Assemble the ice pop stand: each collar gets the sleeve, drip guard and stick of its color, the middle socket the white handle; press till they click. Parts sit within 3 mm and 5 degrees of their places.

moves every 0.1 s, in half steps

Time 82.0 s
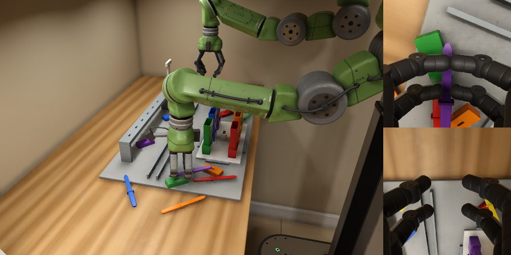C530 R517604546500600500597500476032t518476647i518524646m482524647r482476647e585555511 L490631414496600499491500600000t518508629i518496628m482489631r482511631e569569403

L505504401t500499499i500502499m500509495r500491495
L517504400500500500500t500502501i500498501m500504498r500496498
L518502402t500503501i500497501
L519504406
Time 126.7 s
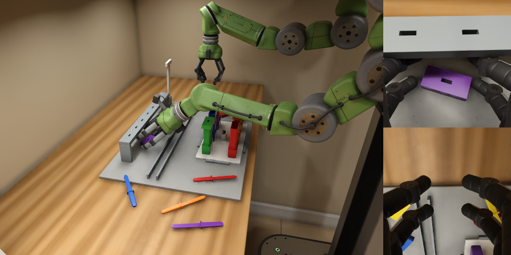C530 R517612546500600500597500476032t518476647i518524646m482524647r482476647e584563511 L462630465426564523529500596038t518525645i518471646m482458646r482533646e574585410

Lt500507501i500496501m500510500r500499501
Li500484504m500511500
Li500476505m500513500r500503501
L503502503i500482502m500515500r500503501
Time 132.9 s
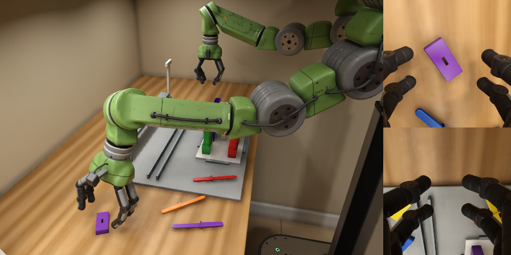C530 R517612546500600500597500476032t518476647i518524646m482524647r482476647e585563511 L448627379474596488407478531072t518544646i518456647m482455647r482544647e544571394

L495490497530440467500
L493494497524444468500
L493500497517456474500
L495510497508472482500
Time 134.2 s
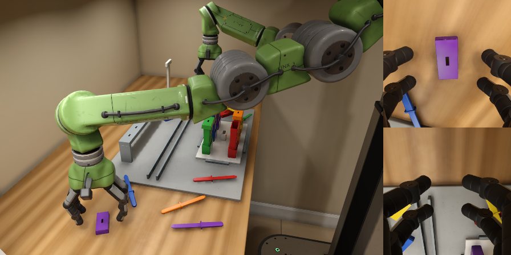C530 R517612546500600500597500476032t518476647i518524646m482524647r482476647e585563511 L447629378500600500401500487072t518544646i518456647m482455647r482544647e523553389

hold
L504498501
hold
L502500502500498500500t500497500i500503500m500503500r500497500
L500512502500492500500t500491500i500508500m500508500r500491500
L500526502500486502500t500488500i500512500m500512500r500488500
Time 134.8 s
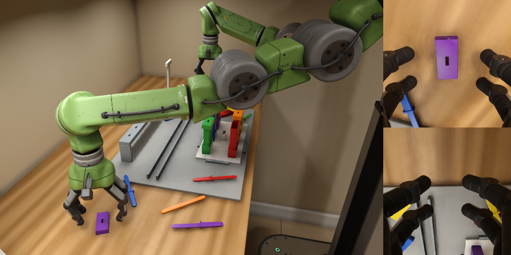C530 R517612546500600500597500476032t518476647i518524646m482524647r482476647e585563511 L447630378500600500401500485066t518541646i518459647m482458647r482542647e522553389

L502528502500488502500t500488500i500512500m500512500r500488500
L502522502t500488500i500512500m500512500r500488500
L502512500t500488500i500512500m500512500r500488500
Lt500488500i500512500m500512500r500488500
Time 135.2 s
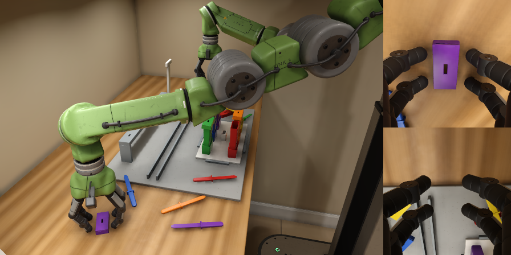C530 R517612546500600500597500476032t518476647i518524646m482524647r482476647e585563511 L446635378500600500402500480037t518525646i518472647m482471647r482527647e521553389

Lt500495500i500512500m500512500r500489500
Lt500495500i500505500m500505500r500495500
Lt500499500i500501500m500501500
Lt500491497i500513496m500512496r500488496
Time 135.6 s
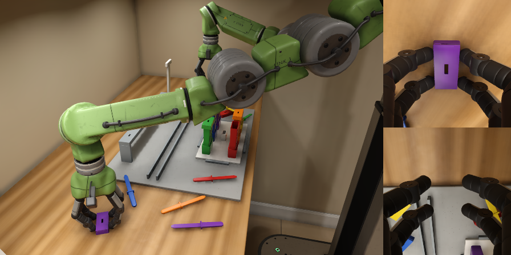C530 R517612546500600500597500476032t518476647i518524646m482524647r482476647e585563511 L446635378500600500402500479025t518519647i518478647m482478647r482520647e521553389

Lt500483492i500525489m500525489r500476489
Lt500477489i500534483m500533483r500468483
Li500533484m500532484r500469484
L505496503i500532485r500470485
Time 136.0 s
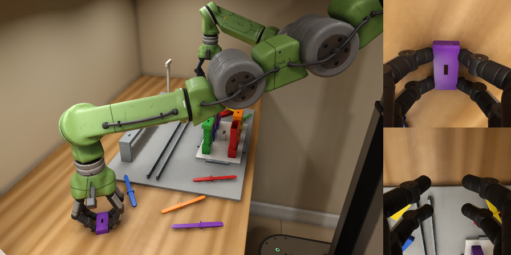C530 R517612546500600500597500476032t518476647i518524646m482524647r482476647e585563511 L446635378500600500402500479022t518517646i518480646m482480646r482518646e521553389

L511478514500502500500m500531485
L523456530500504500500
L541448559500506500500
L555450586500508500500
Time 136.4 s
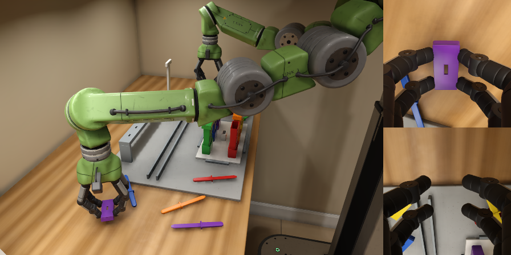C530 R517612546500600500597500476032t518476647i518524646m482524647r482476647e585563511 L450628385499600500402499482022t518517646i518480646m482480646r482518646e528559393

L562456597500510500500
L562460599500512498500
L560464600502512498500
L560464600502512498500
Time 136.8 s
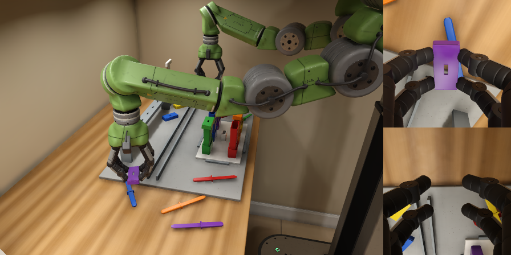C530 R517612546500600500597500476032t518476647i518524646m482524647r482476647e585563511 L463619407499600500400499490021t518517646i518480646m482480646r482518646e541565402

L560464598502512498500
L560462598500514498500
L562462599500514498500
L562462599502514498500
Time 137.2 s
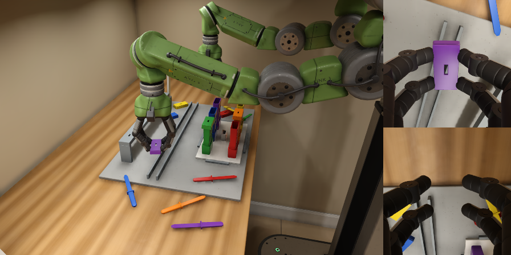C530 R517612546500600500597500476032t518476647i518524646m482524647r482476647e585563511 L476612428499600499400499500021t518517646i518480646m482480646r482518646e550565410

L562462597502514498500
L560464598500514498500
L560464598500514498500
L562464597502514498500
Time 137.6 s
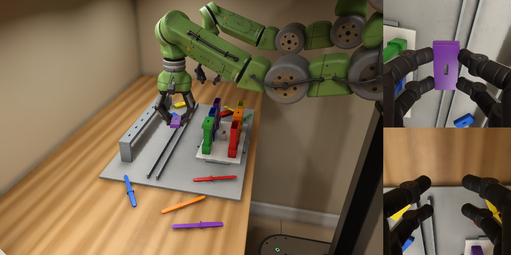C530 R517612546500600500597500476032t518476647i518524646m482524647r482476647e585563511 L489604449499600499401499510021t518517646i518480646m482480646r482518646e556563417

L564464597502514498500
L565470594502512498500
L571478591502512500500
L576486586502512500500
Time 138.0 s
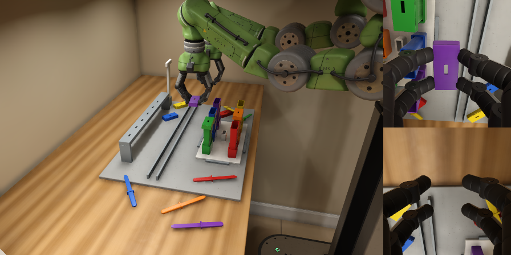C530 R517612546500600500597500476032t518476647i518524646m482524647r482476647e585563511 L503597470500600499402500520021t518517646i518480646m482480646r482518646e561559424

L578494577502510498500
L572498566500508500500
L558502553
L543504538502502498500
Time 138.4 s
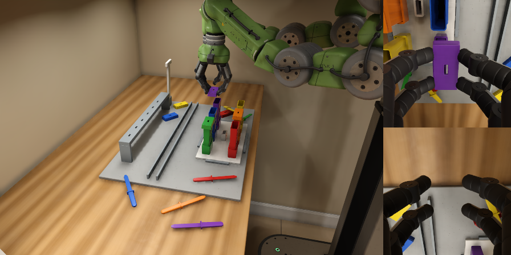C530 R517612546500600500597500476032t518476647i518524646m482524647r482476647e585563511 L518597486499600499403500526021t518517646i518480646m482480646r482518646e566559430

L522502518502502498500
hold
hold
hold
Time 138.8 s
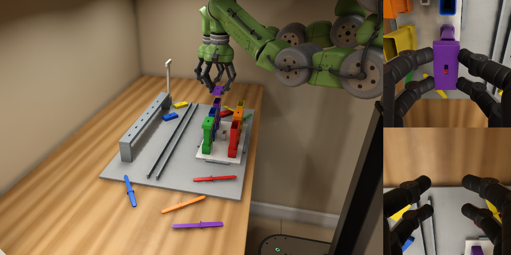C530 R517612546500600500597500476032t518476647i518524646m482524647r482476647e585563511 L521598488500600499404500527021t518517646i518480646m482480646r482518646e566560431

L502500498
hold
L502510500502500502500
L502532502503498505500e509522494
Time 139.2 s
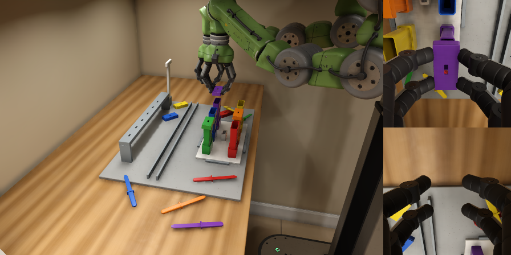C530 R517612546500600500597500476032t518476647i518524646m482524647r482476647e585563511 L521599489500600500404500527021t518517646i518480646m482480646r482518646e566561431

L502540502
L500528500
L500518498500500502500
L502516498
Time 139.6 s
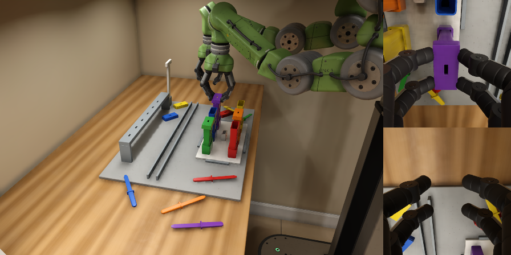C530 R517612546500600500597500476032t518476647i518524646m482524647r482476647e585563511 L521606489498600500403498526021t518517646i518480646m482480646r482518646e568565430

L503518497
L503524495
L503530495
L501534496
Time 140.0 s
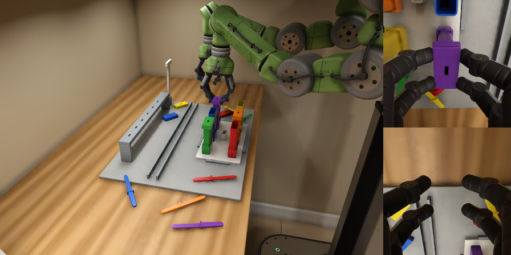C530 R518612546500600500597500476032t518476647i518524646m482524647r482476647e585563511 L521608489497600500403497526022t518518646i518480645m482480646r482518646e568566430

L501530496
hold
L503522493
L503510493
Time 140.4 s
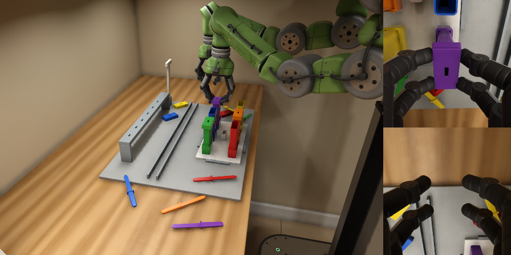C530 R518612546500600500597500476032t518476647i518524646m482524647r482476647e584563511 L521608489496600501403496526022t518518645i518480645m482480646r482518646e568567430

L503506495
L503506495
hold
hold
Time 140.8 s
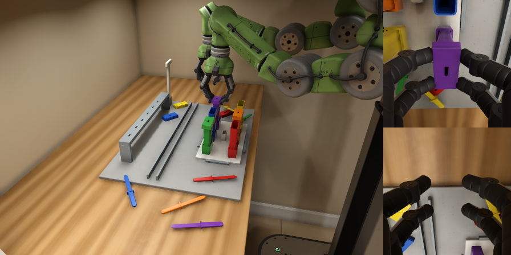C530 R517612546500600500597500476032t518476647i518524646m482524647r482476647e585563511 L521608489497600500403497526022t518518646i518480645m482480646r482518646e568566430

L503508495
L501514496
L501522496
L501528496
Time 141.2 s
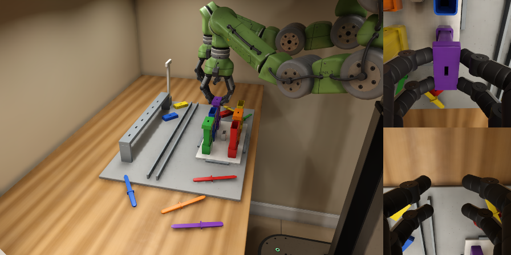C530 R517612546500600500597500476032t518476647i518524646m482524647r482476647e585563511 L521608489497600501403497526022t518518646i518480645m482480645r482518645e568567430

L503536493
L503540493
hold
L503528493
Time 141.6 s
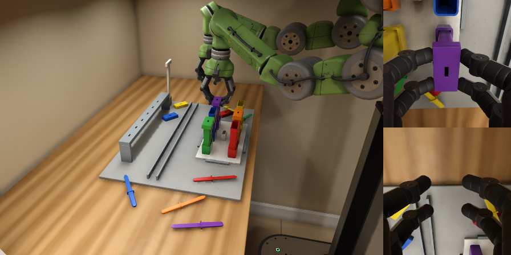C530 R518611546500600500597500476032t518476647i518524646m482524647r482476647e584563511 L521609489497600503403496526022t518518646i518480645m482480644r482518645e568568430

L501506496
L501498496
L501498496
hold
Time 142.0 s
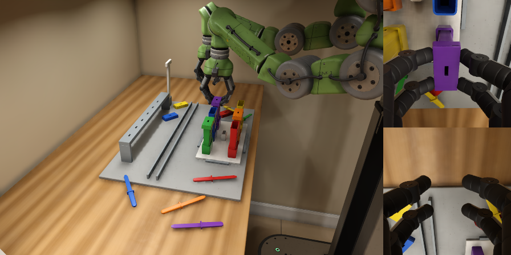C530 R517612547500600500597500476032t518476647i518524646m482524647r482476647e584563511 L520609490498600501403498526022t518518646i518480646m482480645r482518645e568567430

hold
hold
L501500496
hold
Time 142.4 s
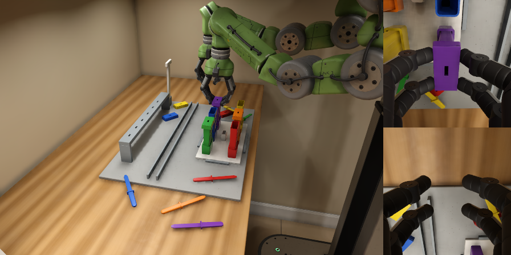C530 R517612546500600500597500476032t518476647i518524646m482524647r482476647e585563511 L521609489498600501403497526022t518518646i518480646m482480645r482518645e568567430

Lt500489496i500517494m500516495r500484495
Lt500501500i500501500m500501500r500499500
L501498496i500499500m500499500r500501500
Lt500501500i500499500m500499500r500501500
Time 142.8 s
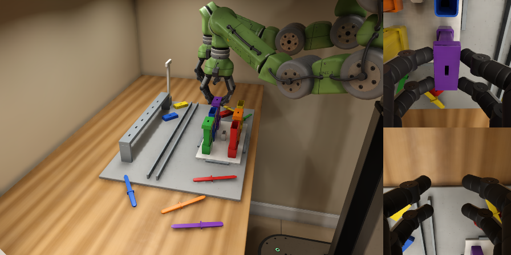C530 R517612546500600500597500476032t518476647i518524646m482524647r482476647e585563511 L521608489498600501403497526026t518520646i518478647m482479645r482520646e568567430

Lt500501500i500498500m500498500r500501500
Lt500502500i500498500m500498500r500502500
Lt500507500i500494500m500493501r500507501
Li500495500m500493501
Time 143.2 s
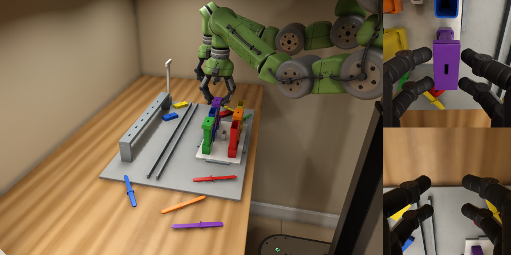C530 R517612546500600500597500476032t518476647i518524646m482524647r482476647e585563511 L521609489497600500403497526032t518523646i518475647m482476645r482523646e568567430

Lm500496501
Lt501502500r500503500
L500486492500498500500
L494460481500492500500
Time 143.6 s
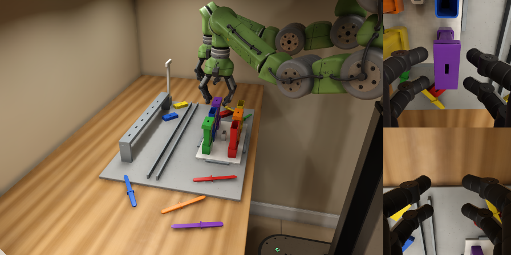C530 R517612546500600500597500476032t518476647i518524646m482524647r482476647e585563511 L521607489498600500403497525040t519528646i518472647m482472646r482528646e568566430

L482452455500482500500
L469468421500472500500
L457484397500462500500
L453494387500456500500
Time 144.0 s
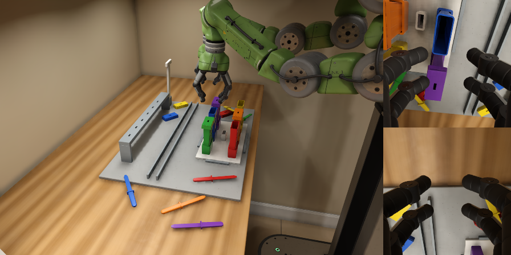C530 R517612546500600500597500476032t518476647i518524646m482524647r482476647e585563511 L514600474497600501400497505040t519528646i518472647m482472646r482528646e568564422

L453498387500454500500
L454500389500450500500
L454500391500448500500
L454502389500446500500
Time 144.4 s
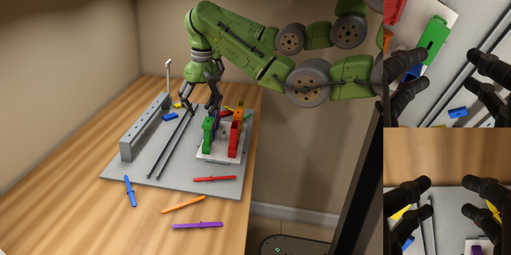C530 R517612546500600500597500476032t518476647i518524646m482524647r482476647e585563511 L504600450497600501405498469040t519528646i518472647m482472646r482528646e568565413

L454500389500444500500
L456502389500444500500
L456500389500444500500
L454500389500444500500
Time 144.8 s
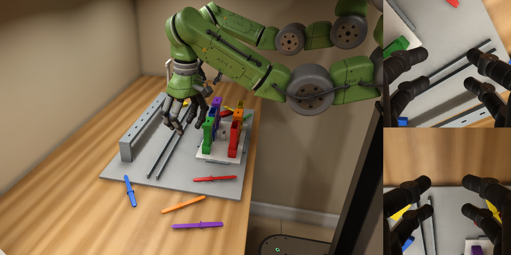C530 R517612546500600500597500476032t518476647i518524646m482524647r482476647e585563511 L493600426498600501426499433040t519528646i518472647m482472646r482528646e564566407

L464508391498444500500
L485520391498446500500
L513536397500448502500
L542552411500450502500
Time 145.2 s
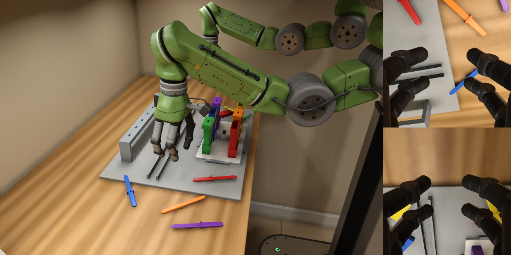C530 R517612546500600500597500476032t518476647i518524646m482524647r482476647e585563511 L489605403497600501459500409040t519528646i518472647m482472646r482528646e563571400

L561564421500452500500
L568566426500454500500
L565564433500458500500
L558560438498464500500
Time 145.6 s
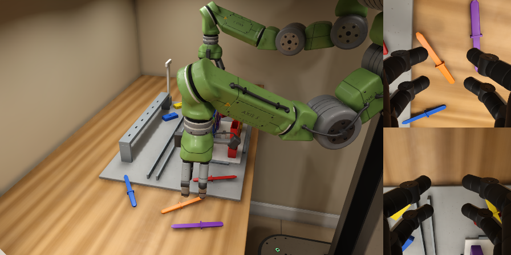C530 R517612546500600500597500476032t518476647i518524646m482524647r482476647e585563511 L503619386497600501493501400040t519528646i518472647m482472646r482528646e577582397

L550552446498472498500
L540540459500482498500
L525524474500492500500
L512510487
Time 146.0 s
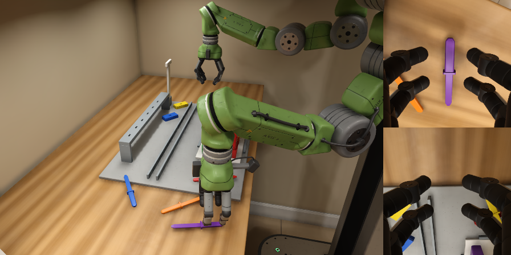C530 R517612546500600500597500476032t518476647i518524646m482524647r482476647e585563511 L511628377497600500508501400040t519528646i518472647m482472646r482528646e584587397

hold
hold
hold
Lt500503501i500498501m500497501r500503501
Lt500514504i500487503m500487503r500513503
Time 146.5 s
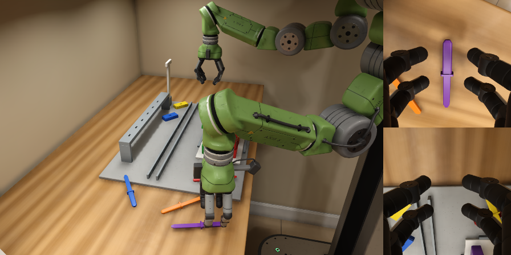C530 R517612546500600500597500476032t518476647i518524646m482524647r482476647e585563511 L511628377497600500508500400043t519530647i518471647m482470647r482530647e585587397

Lt500528503i500471503m500471503r500529503
Lt500534501i500461500m500461500r500539500
Lt500529497i500467497m500467497r500533497
Lt500520496
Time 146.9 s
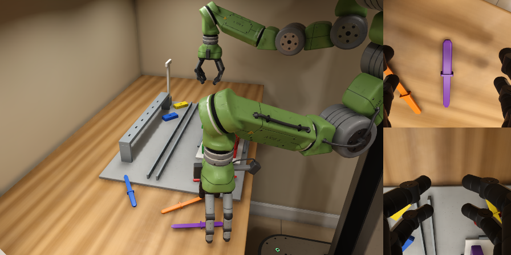C530 R517612546500600500597500476032t518476647i518524646m482524647r482476647e585563511 L511628377497600500508500400120t519567648i518431648m482431648r482569648e585587397

hold
hold
hold
hold
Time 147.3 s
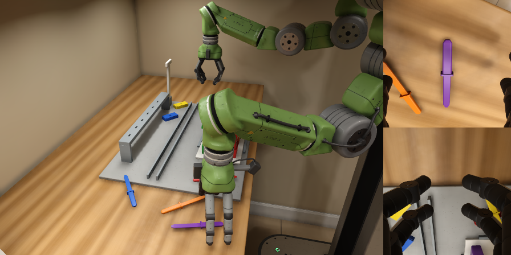C530 R517612546500600500597500476032t518476647i518524646m482524647r482476647e585563511 L511628377497600500508500400126t519574646i518427647m482427647r482573647e585587397

L502518500t500489501i500505500m500505500r500495500
L502534500t500486501i500511500m500511500r500489500
L502526500i500511500m500511500r500489500
Lt500493499i500510499m500511499r500489499
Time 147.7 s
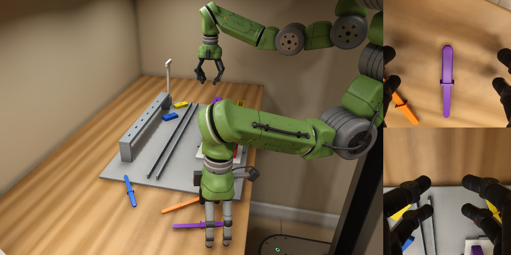C530 R517612546500600500597500476032t518476647i518524646m482524647r482476647e585563511 L511633377497600500508500400107t519561647i518438647m482438647r482562647e585588397

Lt500495499i500510499m500511499r500489499
Lt500496500i500510500m500511500r500489500
Lt500495500i500512500m500512500r500488500
Lt500493500i500512498m500513496r500487496
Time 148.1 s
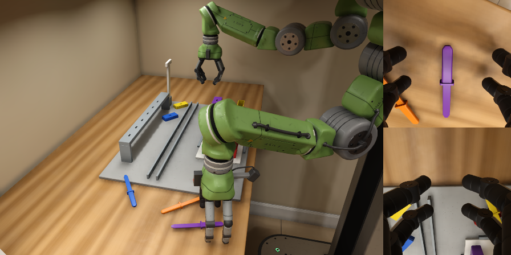C530 R517612546500600500597500476032t518476647i518524646m482524647r482476647e585563511 L511633377497600500508500400088t519555647i518451647m482452646r482548646e586588397

Lt500492500i500511495m500512493r500488493
Lt500492500i500512488m500513487r500487487
Lt500492498i500512486m500512488r500488488
L500508500500498500500t500491494i500511489m500511491r500489491
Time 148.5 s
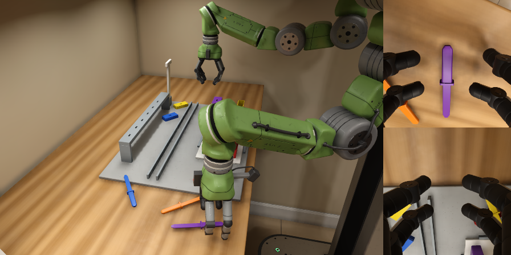C530 R517612546500600500597500476032t518476647i518524646m482524647r482476647e585563511 L511633377497600500508500400061t519544646i518467634m482469633r482531633e586588397

L498522498t500491491i500510495m500510496r500490496
L496528499500498502500t500490487i500510498
L498524500t500489490i500506500m500505500r500495500
L502516500t500491494i500505500m500505500r500495500
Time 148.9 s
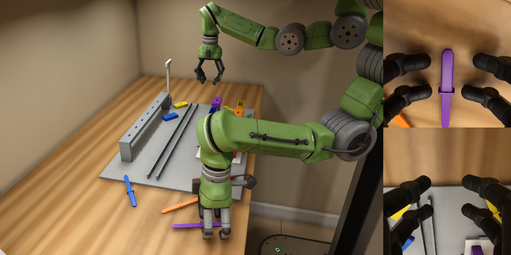C530 R517612546500600500597500476032t518476647i518524646m482524647r482476647e585563511 L510639377496600500509500400037t519530632i518477631m482477631r482523631e586589398

L502508500t500492497i500503500
L502504500t500493499
Lt500494500
L502502500i500501500
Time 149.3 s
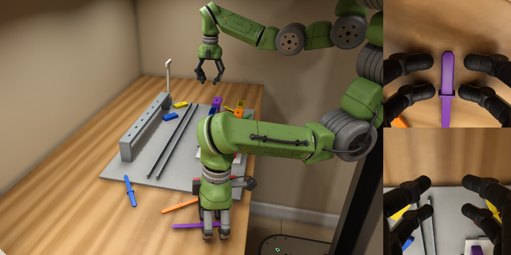C530 R517612546500600500597500476032t518476647i518524646m482524647r482476647e585563511 L510639377496600500509500400027t519522630i518479630m482480631r482520631e586590398

Lt500499499i500504498m500504498r500496498
Lt500494497i500513495m500512494r500488494
Lt500489495i500519491m500519490r500481490
Lm500516492r500484492
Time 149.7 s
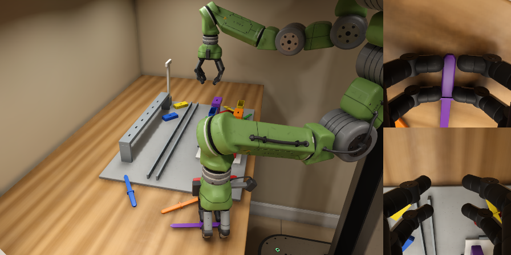C530 R517612546500600500597500476032t518476647i518524646m482524647r482476647e585563511 L510640377496600500509500400009t519515627i518490626m482488627r482514628e586590398

Lt500494498i500509496m500512495r500487495
Lt500498500i500507498m500510497r500489496
Lr500488494
L502500500i500507497m500509496
Lr500487493
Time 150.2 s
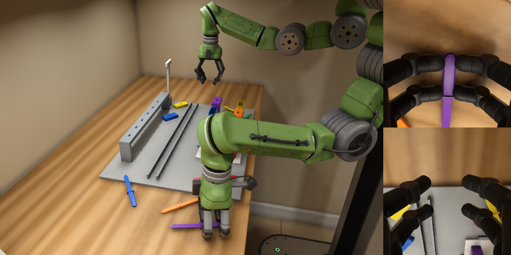C530 R517612546500600500597500476032t518476647i518524646m482524647r482476647e585563511 L510639377496600500509500400008t519514628i518490628m482489628r482514629e586590398

hold
hold
hold
L498478502
L495454507500502500500
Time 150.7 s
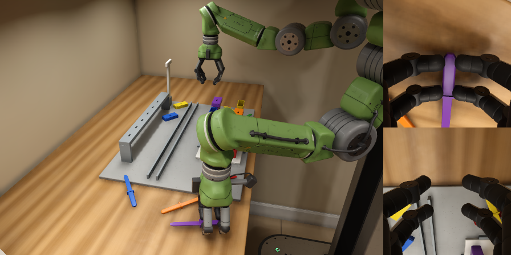C530 R517612546500600500597500476032t518476647i518524646m482524647r482476647e585563511 L510636377496600500509500400008t519514628i518490628m482489629r482514629e586589398

L485438524500512502500i500507496m500509495
L475436544499522504500
L466446559499536506500
L459458568499546506500
